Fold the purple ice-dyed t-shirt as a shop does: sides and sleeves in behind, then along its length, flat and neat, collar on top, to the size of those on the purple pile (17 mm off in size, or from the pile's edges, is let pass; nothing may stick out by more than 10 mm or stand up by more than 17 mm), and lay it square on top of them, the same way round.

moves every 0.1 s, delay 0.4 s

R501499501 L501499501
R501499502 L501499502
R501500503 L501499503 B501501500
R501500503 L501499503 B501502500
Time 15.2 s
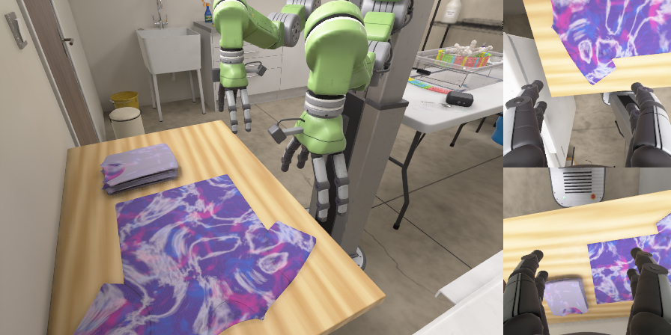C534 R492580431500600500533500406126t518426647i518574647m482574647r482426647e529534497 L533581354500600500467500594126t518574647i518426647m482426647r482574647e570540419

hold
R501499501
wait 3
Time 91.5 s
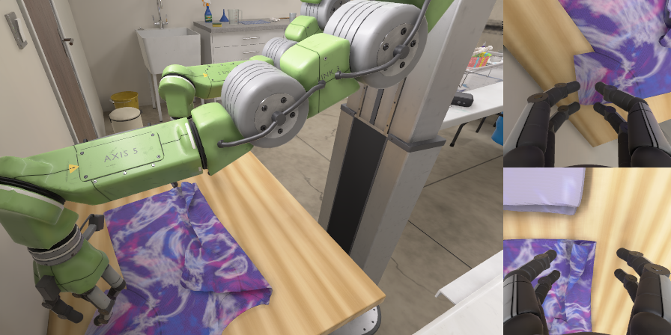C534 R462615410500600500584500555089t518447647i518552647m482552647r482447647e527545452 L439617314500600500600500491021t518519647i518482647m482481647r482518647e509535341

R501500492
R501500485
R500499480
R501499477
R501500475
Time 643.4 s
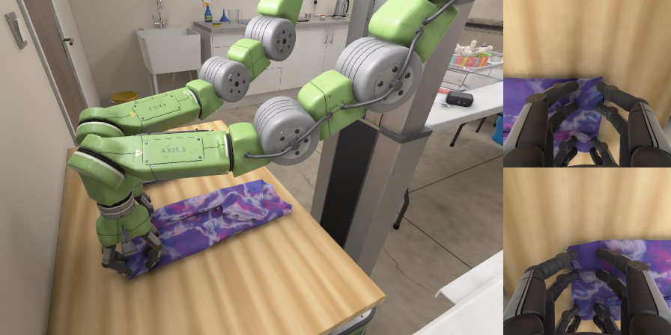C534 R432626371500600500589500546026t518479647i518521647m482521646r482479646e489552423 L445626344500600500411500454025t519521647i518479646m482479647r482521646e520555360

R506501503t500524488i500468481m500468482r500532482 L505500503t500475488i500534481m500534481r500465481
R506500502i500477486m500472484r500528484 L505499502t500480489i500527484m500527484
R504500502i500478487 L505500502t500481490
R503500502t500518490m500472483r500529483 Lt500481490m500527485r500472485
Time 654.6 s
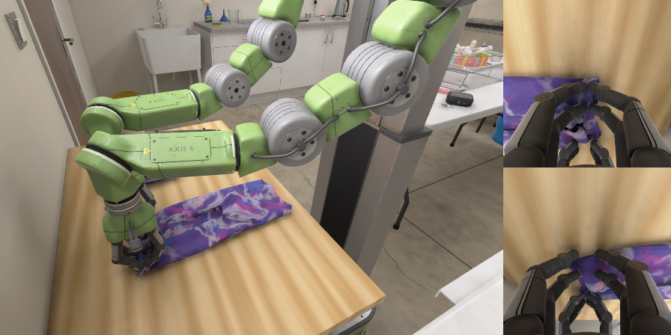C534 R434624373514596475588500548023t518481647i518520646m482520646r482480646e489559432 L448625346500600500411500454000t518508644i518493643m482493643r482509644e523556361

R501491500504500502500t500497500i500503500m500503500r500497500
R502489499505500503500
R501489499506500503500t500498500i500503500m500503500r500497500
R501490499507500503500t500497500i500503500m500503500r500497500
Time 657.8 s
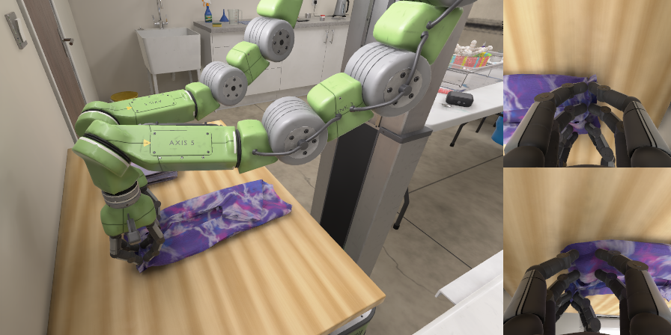C534 R439624368523594475574500567023t518481646i518520646m482520647r482480646e487556429 L448620346500600500411500454000t518508644i518493643m482493643r482509644e524555361

R498499503501504501500
R497499503501504502500
R498500504501505502500
R498500504502505501500
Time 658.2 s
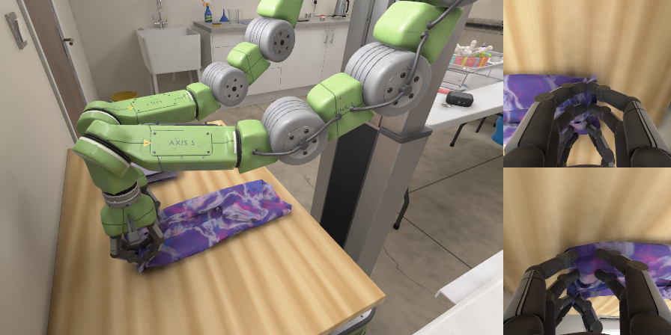C534 R438625369521595475577500564023t518480646i518520646m482519647r482480646e488557430 L448620346500600500411500454000t518508644i518493643m482493643r482509644e524555361

R498500504502505501500
R497499504502505501500
R498500504502505501500
R498499503501505501500
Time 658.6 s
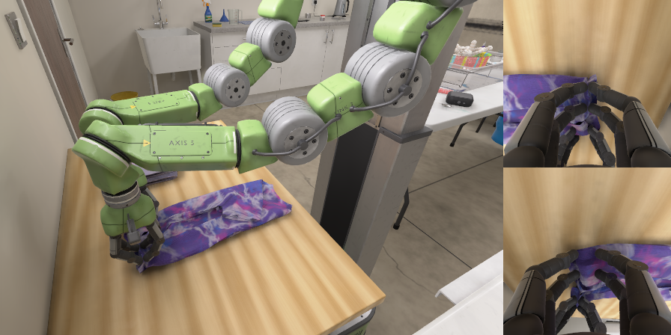C534 R437625371517595475581501559024t518480646i518520646m482519647r482480646e489558431 L448620346500600500411500454000t518508644i518493643m482493643r482509644e524555361

R498499503501505501500
R498499504502504501500
R498500504502503501500
R499500503501503501500
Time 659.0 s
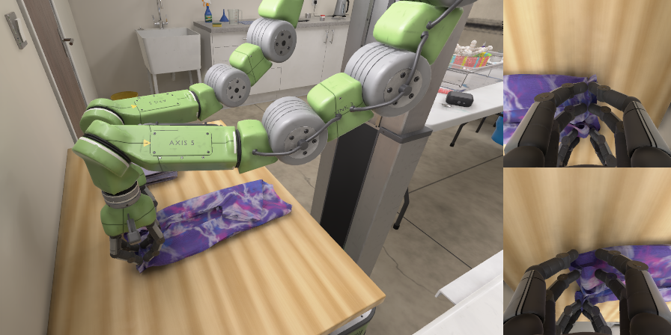C534 R435625372514596477585500553024t518480646i518520646m482519647r482480646e489558432 L448620346500600500411500454000t518508644i518493643m482493643r482509644e524555361

R499499502501503501500
R500497501
R501495500t500499500i500501500m500502499r500499500
R501493500
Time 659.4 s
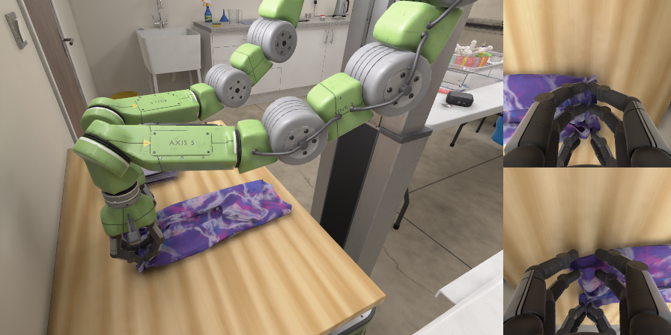C534 R434625373512597478588500548024t518480646i518520646m482519647r482480646e490559432 L448620346500600500411500454000t518508644i518493643m482493643r482509644e524555361

R501490500502500501500t500497500i500503500m500503499r500497500
R501489500504500502500m500503500
R502489499506500503500t500497500i500503500m500503500r500497500
R502490499506500503500t500497500i500503500m500503500r500497500
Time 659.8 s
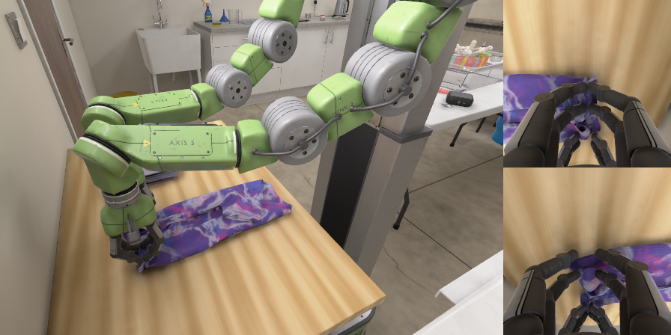C534 R434624374511597479589500546024t518480646i518520646m482520647r482480646e490559432 L448620346500600500411500454000t518508644i518493643m482493643r482509644e524555361

R502492499506500503500t500497500i500503500m500503500r500496500
R501494499507500503500t500497500i500504500m500503500r500496500
R501495499507500503500
R501496500
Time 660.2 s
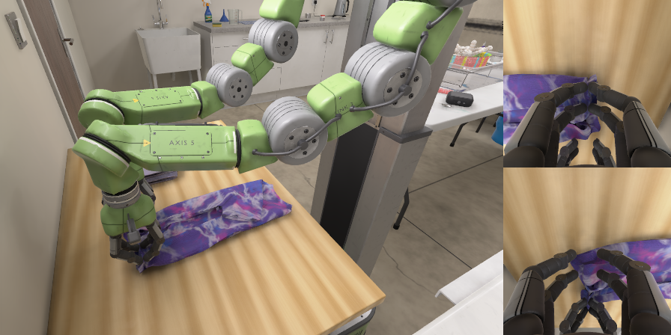C534 R434620373507599485589500546030t518476646i518523646m482523646r482477646e490558431 L448620346500600500411500454000t518508644i518493643m482493643r482509644e524555361

hold
hold
hold
R503500499499498499500t500501500i500499500r500501500
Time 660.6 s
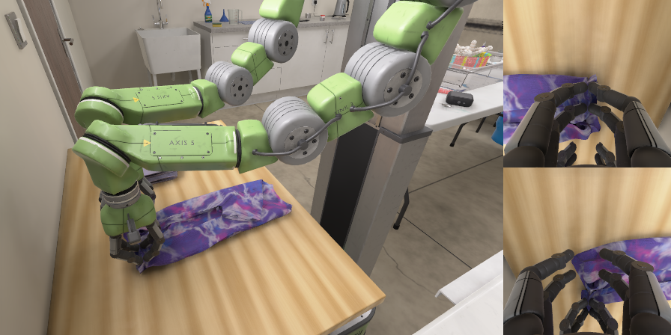C534 R434618373503600493589500546037t518473646i518527646m482526646r482473646e491556428 L448620346500600500411500454000t518508644i518493643m482493643r482509644e524555361

R504501498497497498500i500498500m500499500r500502500
R505501497496496498500t500504499i500494499m500495499r500506499
R506502497496495497500t500502500i500498500m500498500r500502500
R507502496495494496500t500504499i500495499m500495499r500505499
R506502496494494496500t500508498i500489497m500489497r500511497
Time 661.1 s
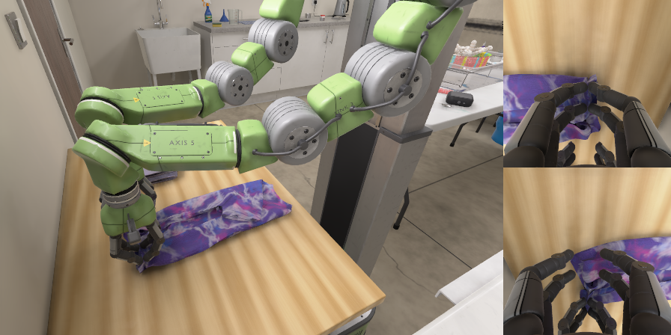C534 R435618373504600493588500547037t518473646i518527646m482526646r482473646e491556428 L448620346500600500411500454000t518508644i518493643m482493643r482509644e524555361

R505503496494493496500t500501500i500498500m500498500r500502500
R505504497494493496500t500505499i500492498m500493498r500507498
R505505497494493496500t500497502i500505502m500505502r500495502
R505505497494493496500t500499502i500503502m500503502r500497502
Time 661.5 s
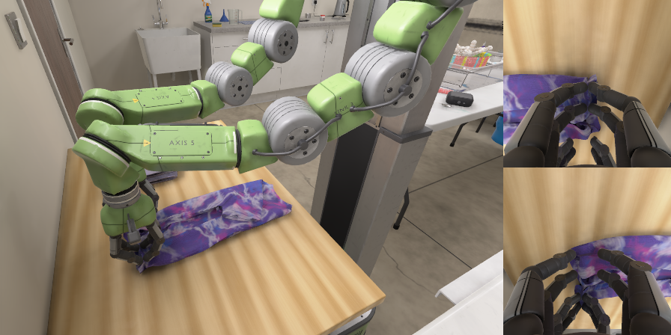C534 R437619371510599487584499554030t518477646i518523646m482523646r482477646e491556428 L448620346500600500411500454000t518508644i518493643m482493643r482509644e524555361

R503505498494493496500t500498501r500496502
R503506499494494496500
R502506499494494496500t500505498i500493498m500494498r500507498
R502506499495495497500t500508497i500488496m500488496r500512496
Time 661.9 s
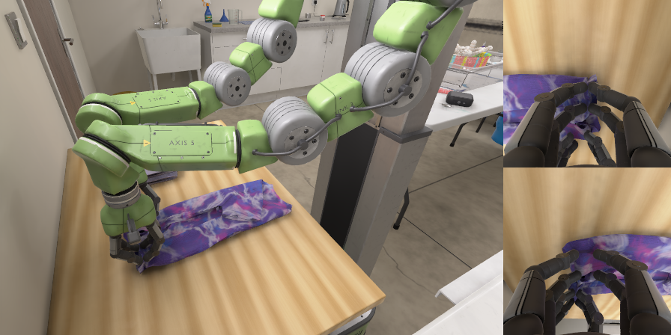C534 R439621369518596480578498562022t518480646i518518645m482518645r482482645e489556429 L448620346500600500411500454000t518508644i518493643m482493643r482509644e524555361

R501506500496495497500t500512496i500482493m500483493r500517493
R501505500496496498500i500487495m500487495r500512495
Rt500503500i500495499m500496499r500504499
Rt500499502i500501502m500500502r500500502
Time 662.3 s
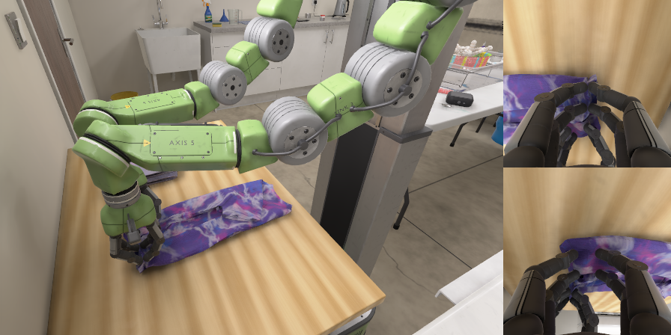C534 R440623368525593474572499569021t518481646i518518646m482519646r482482646e487556429 L448620346500600500411500454000t518508644i518493643m482493643r482509644e524555361

R501499502500501500500t500498502i500503502m500502502r500498502
R500499502501502500500i500504502m500502502r500498502
R499500502501503500500t500499501
R498500502501504501500t500499501i500503502m500502501r500498501
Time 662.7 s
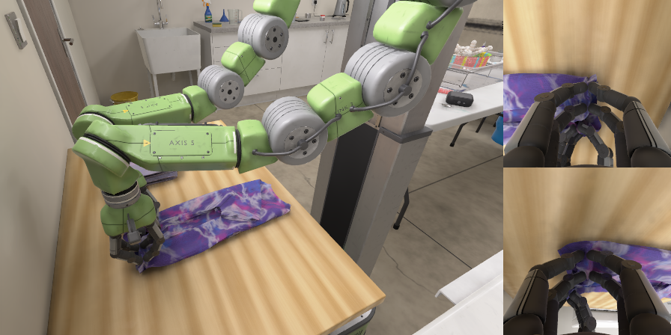C534 R440625368529591472569501572002t518489643i518507642m482510643r482491643e485559430 L448620346500600500411500454000t518508644i518493643m482493643r482509644e524555361

R498500503501505501500i500503502m500502501r500498501
R498500504501505501500
R498500504501505501500
R498500504501505501500t500499501r500499501
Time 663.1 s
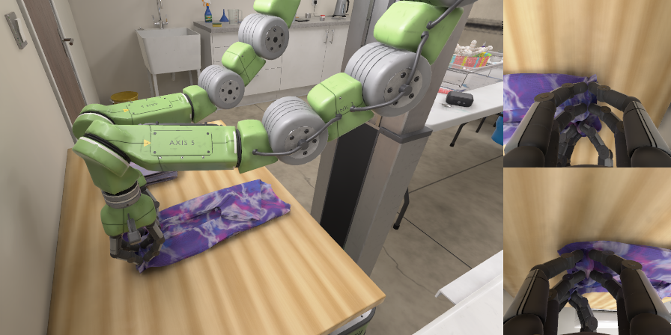C534 R439625368528592472571500570006t518488645i518510644m482512645r482489645e485559430 L448620346500600500411500454000t518508644i518493643m482493643r482509644e524555361

R498501504501506501500
R498501503502506501500
R497500503502506501500
R497501504501506501500
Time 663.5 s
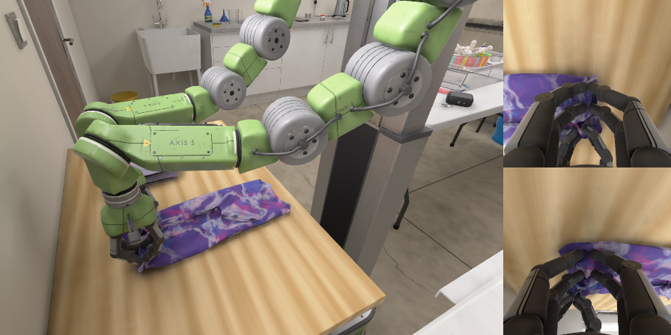C534 R438625369524593471576500565008t518487646i518511645m482513646r482488645e486560431 L448620346500600500411500454000t518508644i518493643m482493643r482509644e524555361

R497501504501505501500
R497501504502505501500
R497501504502505501500
R498500503501505501500
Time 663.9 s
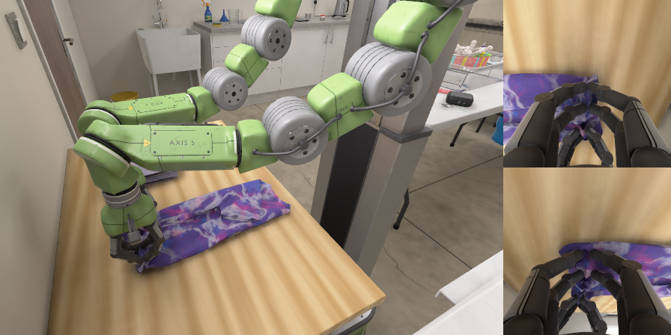C534 R436625370521594471581500558008t518487646i518512646m482513646r482487646e487561432 L448620346500600500411500454000t518508644i518493643m482493643r482509644e524555361

R498500503501505501500
R498501503501505501500
R498501503501504501500
R499501502501503501500
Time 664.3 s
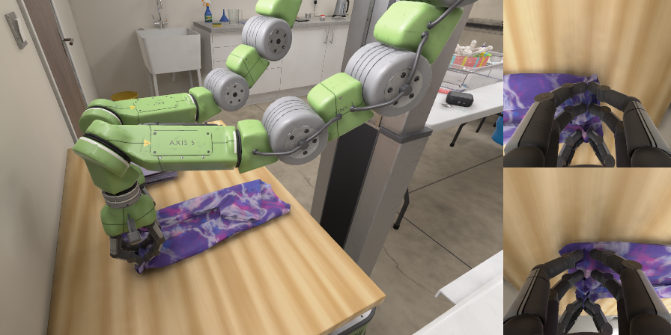C534 R435625372517594472585500552008t518487646i518512646m482513646r482487646e488561433 L448620346500600500411500454000t518508644i518493643m482493643r482509644e524555361

hold
R500500501
hold
hold
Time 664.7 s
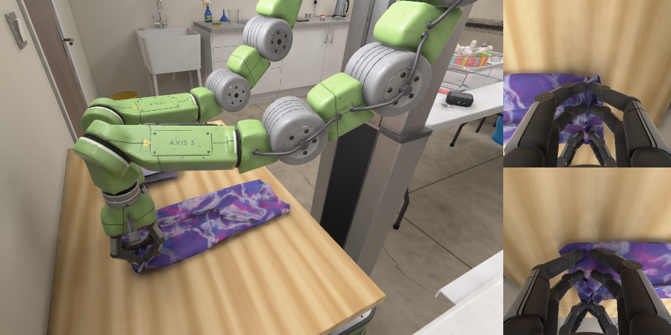C534 R434625373514595472589500547008t518487646i518512646m482513646r482487646e489562433 L448620346500600500411500454000t518508644i518493643m482493643r482509644e524555361

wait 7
R501498501e498492499 Le499494500
R501495501
R501492500502500501500t500498500i500503501m500502501r500498500
R502491500504500501500t500498500r500497500
R501488499506500503500t500492500i500509500m500509500r500491500
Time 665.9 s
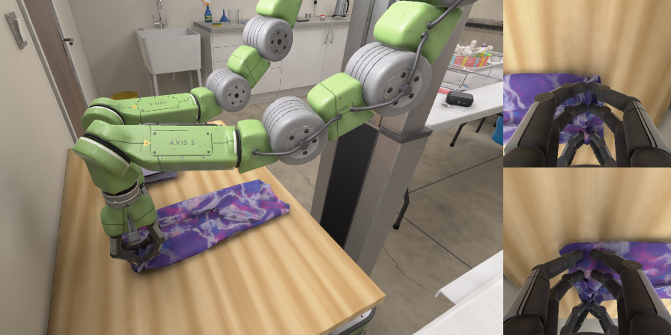C534 R434625373514595472589500546009t518487646i518512646m482513646r482487646e489562433 L448620346500600500411500454000t518508644i518493643m482493643r482509644e524555361

R502488498507500504500t500497500i500503500m500503500r500497500
R502490498508500504500t500493500i500508500m500507500r500493500
R502491499509500504500t500498500i500503500m500503500r500497500
R501493499509500504500t500492500i500508500m500508500r500492500
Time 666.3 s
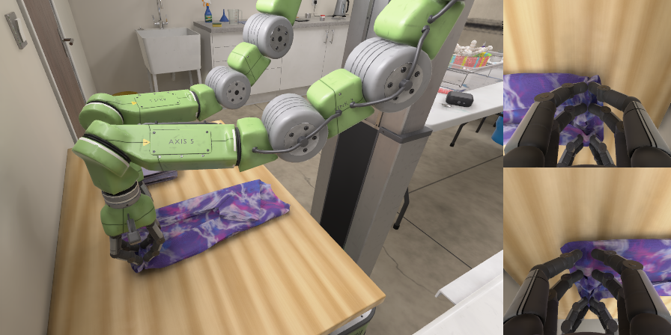C534 R434622373513596476589500546013t518485646i518514646m482515647r482485646e489560433 L448620346500600500411500454000t518508644i518493643m482493643r482509644e524554361

R501494499508500504500i500506500
R501496499506500503500
hold
hold
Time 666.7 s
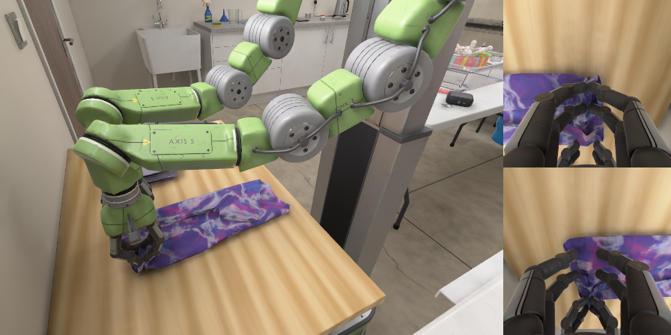C534 R434618373506599487589500546026t518479646i518521646m482521646r482479646e490559430 L448620346500600500411500454000t518508644i518493643m482493643r482509644e524554361

hold
R501502501
R500504501501500501500
R500506500
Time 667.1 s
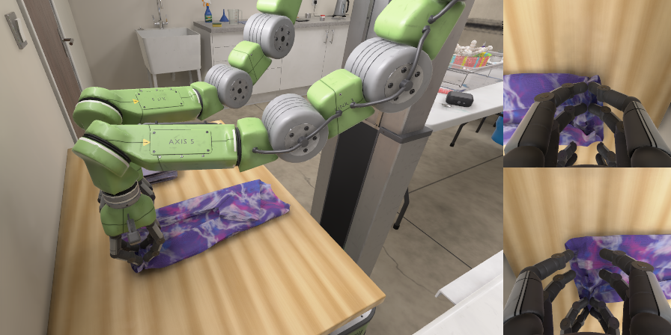C534 R434617372503600494589500546037t518473646i518527646m482527646r482473646e490557427 L448620346500600500411500454000t518508644i518493643m482493643r482509644e524554361

R500506499502500501500
R500507499502500501500
R500507500502500501500
R501508500502500501500
R500507500
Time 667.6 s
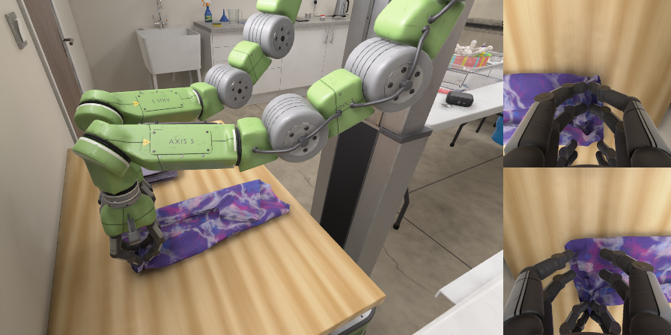C534 R433619372502600495589500546038t518473646i518527646m482527646r482473646e490557426 L448620346500600500411500454000t518508644i518493643m482493643r482509644e524554361

R500506500501500501500
R500504500501500502500
R501504500501500501500
R501503500
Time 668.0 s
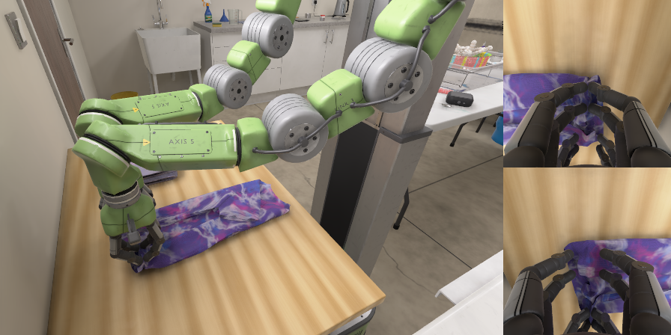C534 R433622372501600498589500546038t518473646i518527646m482527646r482473646e490557425 L448620346500600500411500454000t518508644i518493643m482493643r482509644e524554361

R501502501
R501502501
R501503501
R500503501
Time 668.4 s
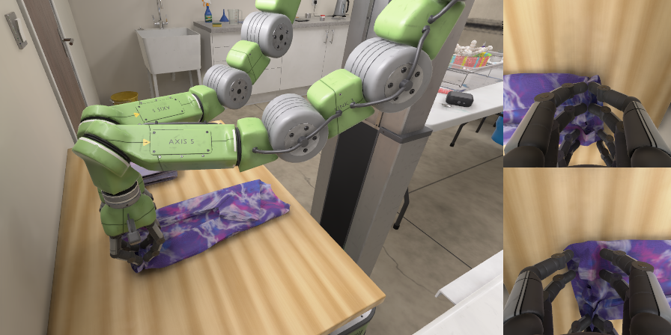C534 R433625372500600500589500546038t518473646i518527646m482527646r482473646e490557424 L448620346500600500411500454000t518508644i518493643m482493643r482509644e524554361

hold
R501502501t500502500i500498500m500498501r500502500
R503502502t500505499i500493499m500494499r500507499
R504502503t500514496i500480494m500481494r500520494
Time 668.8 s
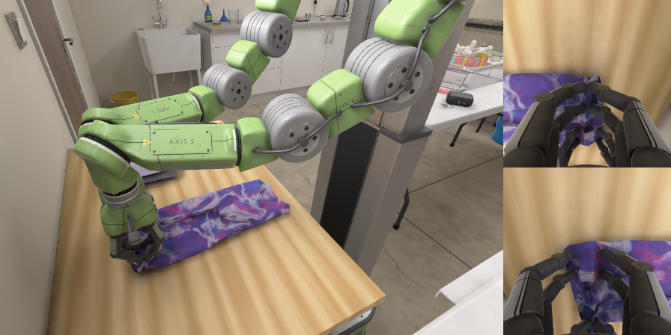C534 R433626372500600500589500546037t518473646i518527646m482526646r482473646e490557424 L448620346500600500411500454000t518508644i518493643m482493643r482509644e524554361

R504502503t500524491i500467486m500467486r500533486
R503501502t500526488i500464481m500464482r500535481
R503500501t500519491i500475487m500474487r500525487
R504499502t500513495i500483493m500480491r500520491
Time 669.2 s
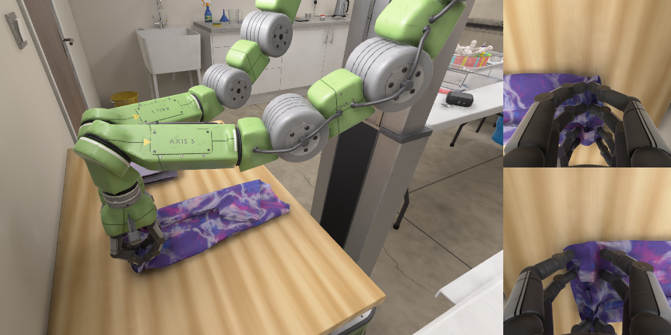C534 R433626372500600500589500545035t518475646i518525646m482525646r482475646e490557424 L448620346500600500411500454000t518508644i518493643m482493643r482509644e524554361

R504499502t500512496i500484494m500480492
R504499502t500515493i500480490m500477488r500524488
R504500502t500519491i500477487m500473485r500527485
R504500502i500476486r500528484
